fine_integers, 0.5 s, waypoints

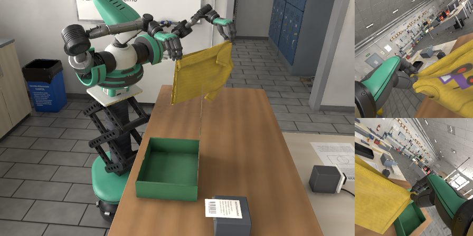R 511 -17 1196, 47 -2 -88, 88 -4 47, 0, tips 14 46 121, 20 57 126, 4 55 124, -12 50 122, -28 53 109. L 526 363 1203, 47 -1 -88, -88 3 -47, 0, tips 16 -45 122, 22 -59 126, 3 -54 125, -13 -50 122, -27 -52 109. Base. Camera 1365 -936 1597, -59 64 -49, 73 68 1
51128,-1685,119567,19864,19070,4768,0,1447,4642,12118,2037,5741,12554,384,5467,12420,-1250,4987,12176,-2791,5265,10941,52607,36316,120291,-19180,19807,-4916,0,1604,-4541,12216,2241,-5896,12648,301,-5411,12456,-1262,-4969,12163,-2742,-5229,10946,0,0,0

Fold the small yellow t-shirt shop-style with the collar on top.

51121,-1694,119576,19860,19069,4768,0,2052,7855,10060,1972,3264,11360,458,4508,11950,-1250,5027,12178,-2782,5262,10941,52597,36331,120302,-19180,19804,-4909,0,2116,-7955,10003,1900,-3099,11323,449,-4491,11971,-1262,-4962,12163,-2729,-5274,10947,455,-712,811
